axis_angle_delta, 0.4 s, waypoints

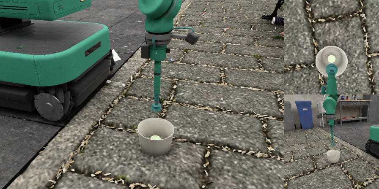R 599 -250 143, 0 0 -100, 0 -100 0, 40. Camera 740 -859 545, -25 83 -49, 96 29 0

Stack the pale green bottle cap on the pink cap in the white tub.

position: 0.0 0.0 0.2; rotation: 0.35 0.94 -0.04 0.1
